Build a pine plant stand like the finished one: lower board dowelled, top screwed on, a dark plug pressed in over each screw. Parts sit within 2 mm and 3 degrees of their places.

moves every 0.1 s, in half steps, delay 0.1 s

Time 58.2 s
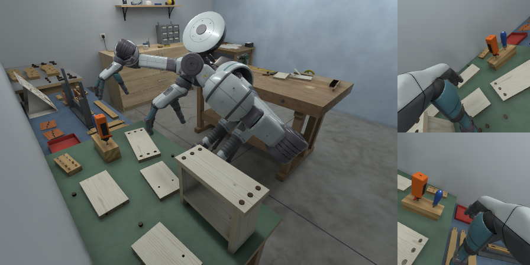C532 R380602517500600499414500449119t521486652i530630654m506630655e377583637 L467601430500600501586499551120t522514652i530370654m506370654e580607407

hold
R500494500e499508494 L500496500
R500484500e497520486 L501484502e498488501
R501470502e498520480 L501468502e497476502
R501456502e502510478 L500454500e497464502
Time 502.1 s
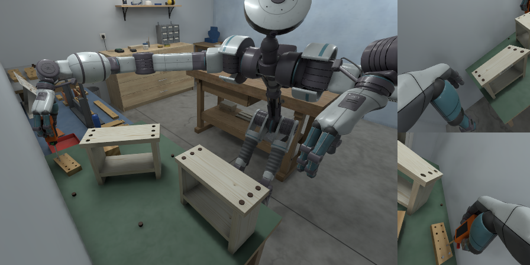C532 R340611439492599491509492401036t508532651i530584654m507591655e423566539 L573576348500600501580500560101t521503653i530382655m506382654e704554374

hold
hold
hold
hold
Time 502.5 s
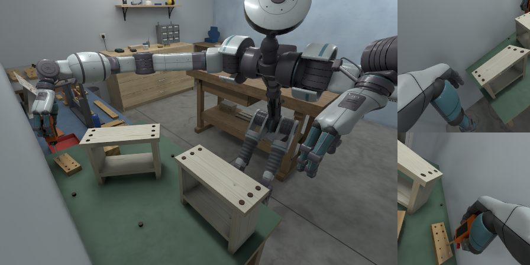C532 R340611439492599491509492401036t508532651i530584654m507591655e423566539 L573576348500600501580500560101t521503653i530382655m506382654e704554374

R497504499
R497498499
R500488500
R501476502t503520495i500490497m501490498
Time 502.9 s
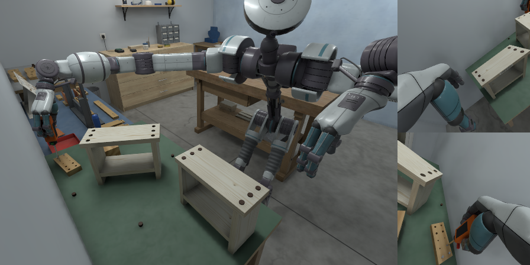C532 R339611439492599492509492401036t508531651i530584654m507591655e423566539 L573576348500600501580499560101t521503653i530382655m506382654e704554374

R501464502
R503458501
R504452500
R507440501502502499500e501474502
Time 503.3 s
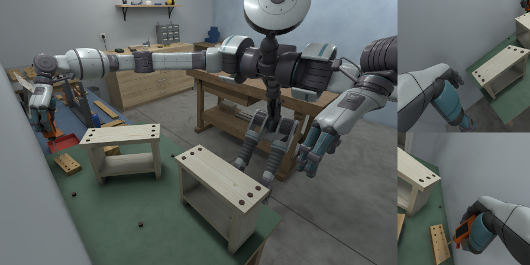C532 R340603439492599491509492401035t507532651i530584654m508592655e423563539 L573576348500600501580500560101t521503653i530382655m506382654e704554374

R512424500e499462503
R518408499502504499500
R530398499502504499500
R541390500500506500500
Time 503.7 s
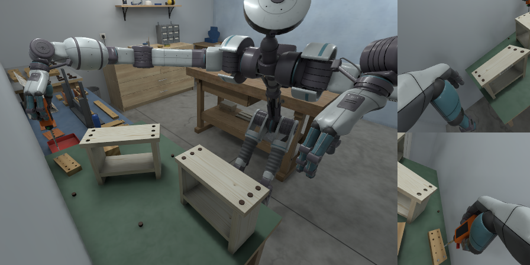C532 R343586439493599493507493400035t507532651i530584654m508592655e423556540 L573576348500600501580499560101t521503653i530382655m506382654e704554374

R555394499500506500500
R564400500502506499500e507464537
R578408500502506499500
R587416499501506497500
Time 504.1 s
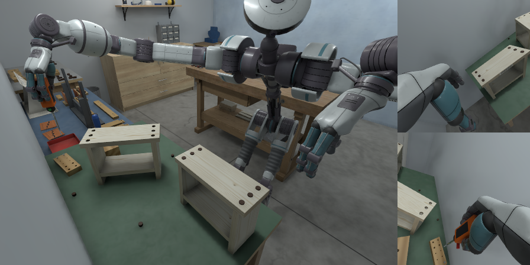C532 R356566439493600493502494400035t507532651i530584654m508592655e424549547 L573576348500600501580499560101t521503653i530382655m506382654e704554374

R594426500501506497500
R598434499501506497500
R605440498e510484538
R609448498501504497500e510484534
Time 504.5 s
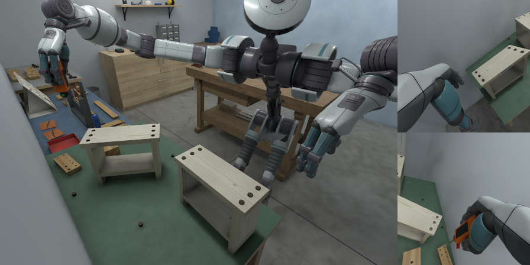C532 R379551438494600494498494400035t507532651i530584654m508592655e426546555 L573576348500600501580499560101t521503653i530382655m506382654e704554374

R612456499501506497500e509486532 Le500498500
R614464498501506497500e508490526
R615466497499506498500
R616478498501506497500
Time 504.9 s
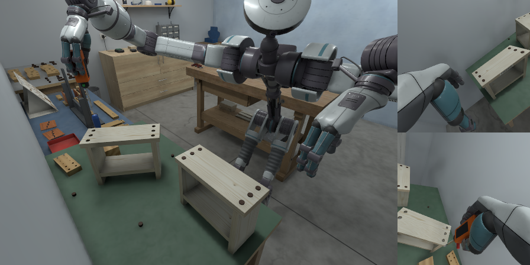C532 R403544437495600494493494400035t507532651i530584654m508592655e428544561 L573577348500600501580499560101t521503653i530382655m506382654e704555374

R618478497501506497500
R618486497501504497500
R619494495501504497500e503488505
R617500496501506497500t505520496e503486505
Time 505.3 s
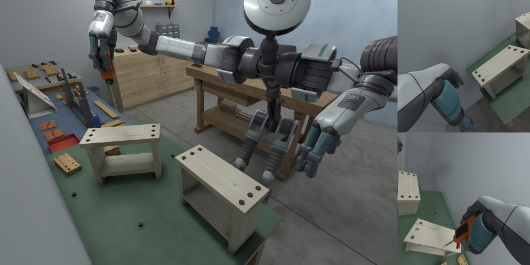C532 R424542437496600495490495401035t507532651i530584654m508592655e429543564 L573576348500600501580499560101t521503653i530382655m506382654e704554374

R617506496501506497500e501490502
R612518499501506497500e500496496
R595526497501504497500e500496496
R574536497501504497500
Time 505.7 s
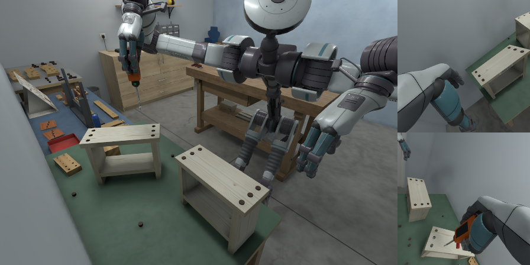C532 R449546436497600496485495401036t508531651i531584654m508592655e429541564 L573576348500600501580499560101t521503653i530382655m506382654e704554374

R546544499
R523546501
R507542501
R500532500
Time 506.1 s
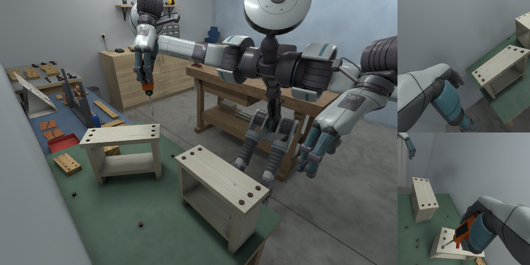C532 R454555436497600496485496401036t508531651i531584654m508592655e429544565 L573576348500600501580500560101t521503653i530382655m506382654e704554374

R500518500
R501506502
hold
hold
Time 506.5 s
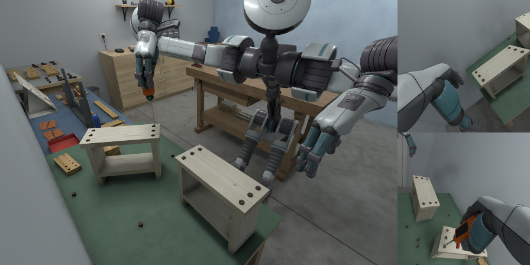C532 R454558436497600496485496401036t508531651i531584654m508592655e429545566 L573576348500600501580500560101t521503653i530382655m506382654e704554374

hold
R500500500501500502500
R502502499499500503500
R503506501500500504500
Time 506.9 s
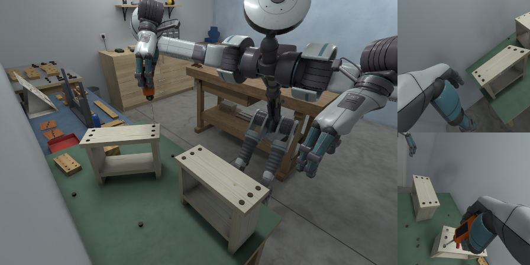C532 R454558436497600496485496401036t508531651i531584654m508592655e429545566 L573576348500600501580500560101t521503653i530382655m506382654e704554374

R503508501498500505500
R503512501
R501514502
R500514500
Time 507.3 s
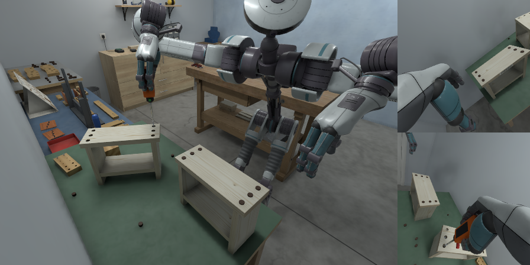C532 R454561436494600496485495401036t508531651i531584654m508592655e429546567 L573576348500600501580500560101t521503653i530382655m506382654e704554374

R500512500
R500510500
R500506500
hold
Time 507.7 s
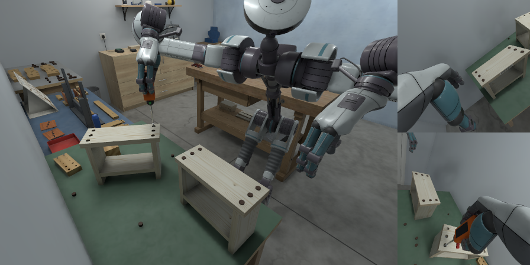C532 R454563436494600496485495401036t508531651i531584654m508592655e429547567 L573576348500600501580500560101t521503653i530382655m506382654e704554374

hold
hold
hold
hold
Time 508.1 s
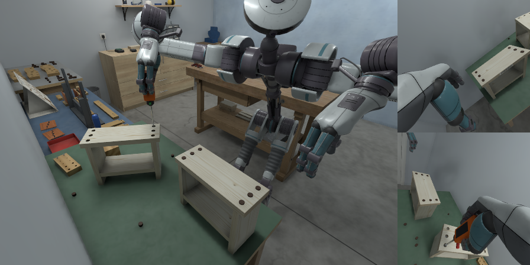C532 R454563436494600496485495401036t508531651i531584654m508592655e429547567 L573576348500600501580500560101t521503653i530382655m506382654e704554374

hold
R501500502
hold
R503502501
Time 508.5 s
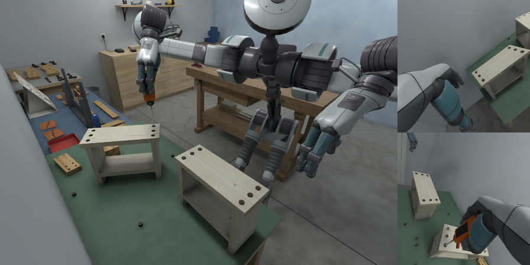C532 R454563436494600496485495401036t508531651i531584654m508591655e429547568 L573576348500600501580500560101t521503653i530382655m506382654e704554374

R502502499
hold
R500502500
hold
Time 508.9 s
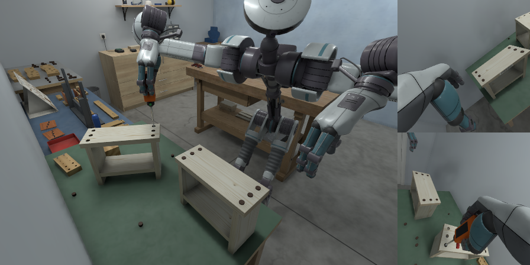C532 R454564436494600496485495401036t508531651i531584654m508591655e429547568 L573576348500600501580500560101t521503653i530382655m506382654e704554374

R500502500
R500504500
R500506500
R498508501
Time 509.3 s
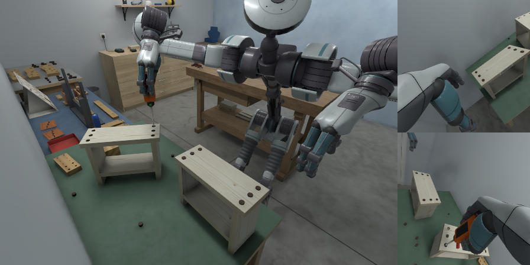C532 R454564436494600495485495401035t508532651i531584654m508592655e429547568 L573576348500600501580500560101t521503653i530382655m506382654e704554374

R498510501
R498512501
Rm499489497
R497514499
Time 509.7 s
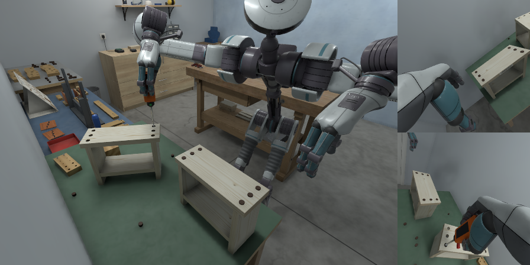C532 R454565436494600495485494401035t506532651i530583653m508592655e429548568 L573576348500600501580500560101t521503653i530382655m506382654e704554374

hold
hold
R498514501e503496505
Rt508520496i500492498
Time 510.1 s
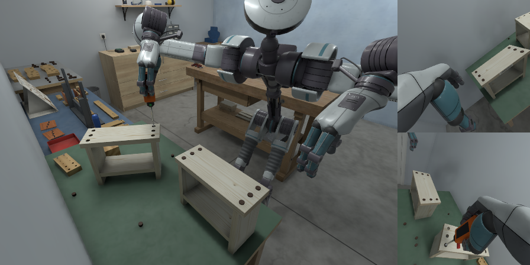C532 R454565436494600495485494401035t506532651i530583653m508592655e429547568 L573576348500600501580500560101t521503653i530382655m506382654e704554374

R498514501
hold
R497514499
hold
